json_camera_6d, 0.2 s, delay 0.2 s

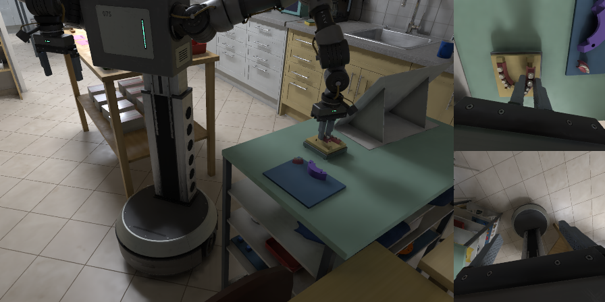R -512 -241 1008, -2 84 54, -94 -20 27, 110. L 341 -54 1127, -1 84 55, -95 17 -28, 17. Camera 633, 2 -84 -54
{"right": {"position": [-0.512, -0.241, 1.008], "rotation": [-0.336, 0.508, -0.793, -0.942, -0.195, 0.274], "gripper": 0.110}, "left": {"position": [0.341, -0.054, 1.127], "rotation": [0.325, 0.519, -0.790, -0.946, 0.166, -0.279], "gripper": 0.017}}

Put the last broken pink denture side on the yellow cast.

{"right": {"position": [-0.512, -0.241, 1.008], "rotation": [-0.336, 0.509, -0.793, -0.942, -0.195, 0.274], "gripper": 0.110}, "left": {"position": [0.341, -0.043, 1.134], "rotation": [0.333, 0.518, -0.788, -0.943, 0.170, -0.286], "gripper": 0.011}}
